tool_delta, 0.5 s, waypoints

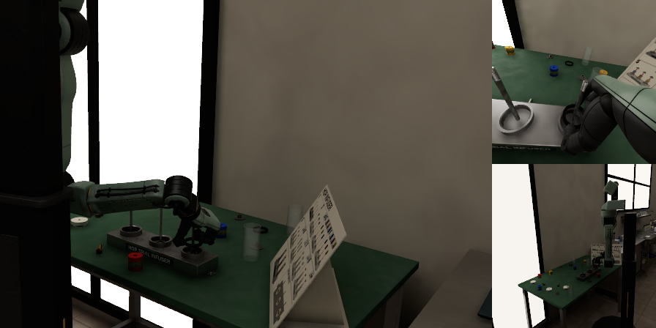R -126 582 1452, -25 91 32, 79 0 62, 30, tips 21 22 131, 21 91 132, 8 52 85, -13 49 75. Base. Camera 660, 1 23 97, 100 -5 0

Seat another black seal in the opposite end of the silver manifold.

R493500514500499500497t500501500i500498500m500500500r500500500 B500500500
